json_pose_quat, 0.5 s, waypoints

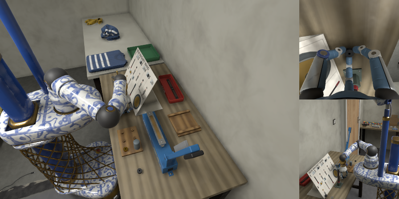R 358 36 780, 0 -1 -100, -80 60 0, 21, tips 0 -18 146, 16 10 146, -17 9 146. Base. Camera 294 -781 1642, 20 70 -69, 95 -30 -2
{"arm": {"position": [0.358, 0.036, 0.780], "rotation": [0.001, 0.448, -0.894, 0.003], "gripper": 0.021, "thumb": [0.000, -0.018, 0.146], "index": [0.016, 0.010, 0.146], "middle": [-0.017, 0.009, 0.146]}, "base": [0.000, 0.000, 0.000]}

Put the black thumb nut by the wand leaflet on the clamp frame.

{"arm": {"position": [0.382, -0.002, 0.826], "rotation": [0.000, 0.574, -0.819, 0.003], "gripper": 0.005, "thumb": [0.000, -0.010, 0.142], "index": [0.005, 0.002, 0.140], "middle": [-0.006, 0.004, 0.141]}}
